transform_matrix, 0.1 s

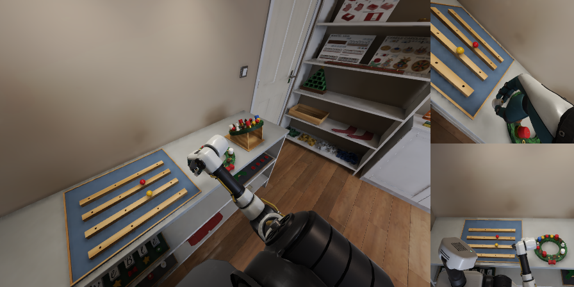R 465 -304 940, 0 0 -100, 99 17 0, 12, tips 15 31 124, 24 58 126, 6 58 125, -10 41 57, -21 41 52. Base. Camera 70 -63 1473, 58 -53 -63, -66 -75 2
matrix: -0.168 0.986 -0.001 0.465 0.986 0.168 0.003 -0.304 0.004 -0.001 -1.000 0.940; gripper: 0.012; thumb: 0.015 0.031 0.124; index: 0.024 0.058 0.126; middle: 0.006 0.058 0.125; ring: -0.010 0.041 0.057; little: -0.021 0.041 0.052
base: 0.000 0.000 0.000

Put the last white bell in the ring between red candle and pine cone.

matrix: -0.025 1.000 0.001 0.464 1.000 0.025 0.002 -0.362 0.002 0.001 -1.000 0.939; gripper: 0.000; thumb: 0.016 0.042 0.121; index: 0.022 0.051 0.123; middle: 0.006 0.054 0.123; ring: -0.010 0.042 0.056; little: -0.021 0.041 0.051
